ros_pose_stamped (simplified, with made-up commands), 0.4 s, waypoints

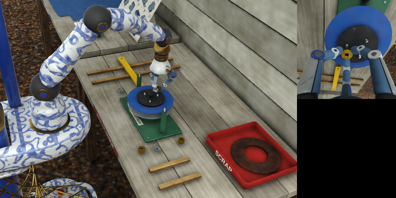R 546 14 157, 0 0 -100, -96 28 0, 22, tips 0 -18 146, 17 10 146, -17 10 146. Base. Camera -40 -1127 1063, 34 72 -61, 92 -39 6
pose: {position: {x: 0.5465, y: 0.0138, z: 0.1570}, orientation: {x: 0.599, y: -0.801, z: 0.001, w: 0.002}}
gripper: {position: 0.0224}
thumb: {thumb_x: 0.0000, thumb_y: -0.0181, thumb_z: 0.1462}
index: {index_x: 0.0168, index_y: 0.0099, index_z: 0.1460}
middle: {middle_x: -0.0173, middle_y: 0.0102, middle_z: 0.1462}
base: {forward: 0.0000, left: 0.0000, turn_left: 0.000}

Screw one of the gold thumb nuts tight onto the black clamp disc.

pose: {position: {x: 0.5468, y: 0.0129, z: 0.1449}, orientation: {x: 0.597, y: -0.802, z: 0.000, w: 0.001}}
gripper: {position: 0.0080}
thumb: {thumb_x: 0.0000, thumb_y: -0.0097, thumb_z: 0.1420}
index: {index_x: 0.0067, index_y: 0.0039, index_z: 0.1409}
middle: {middle_x: -0.0063, middle_y: 0.0032, middle_z: 0.1402}
base: {forward: 0.0009, left: 0.0007, turn_left: 0.000}
